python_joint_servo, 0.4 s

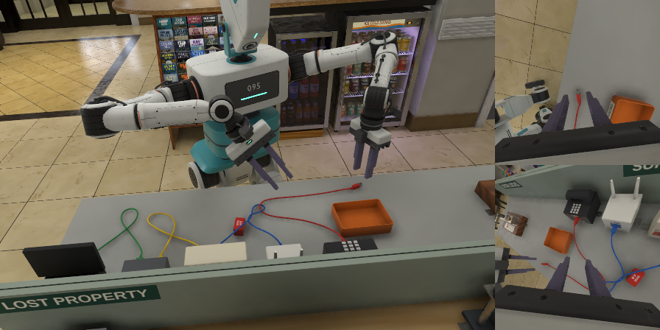R joints 115 54 -101 124 -86 56 86, 458 -95 168, 38 45 -81, -13 -84 -53, 39. L joints 114 46 -115 104 104 -79 -40, 456 229 69, 0 0 -100, 100 -4 0, 44. Torso joints 268. Base. Camera 1081 -514 762, -72 37 -59, 48 87 -5
right.servo_j([1.999, 0.951, -1.756, 2.159, -1.496, 0.979, 1.495])
right.gripper.move(0.039)
left.servo_j([1.996, 0.808, -2.013, 1.818, 1.821, -1.380, -0.693])
left.gripper.move(0.044)
torso.move(0.268)
base.move(0.000, 0.000, 0.000)

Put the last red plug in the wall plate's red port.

right.servo_j([2.003, 0.958, -1.752, 2.163, -1.485, 0.987, 1.491])
left.servo_j([1.993, 0.814, -2.015, 1.829, 1.817, -1.376, -0.690])
